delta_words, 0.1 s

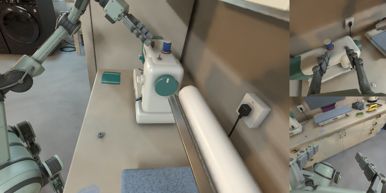R -659 250 85, 81 56 -18, -41 32 -85, 116. L 24 181 590, 79 61 -10, -12 0 -99, 55. Camera 525, 5 60 80, 100 -9 0

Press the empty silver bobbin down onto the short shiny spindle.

R right 0 L left 36 down 2 near 37 ccw 1 tipleft 2 close 2
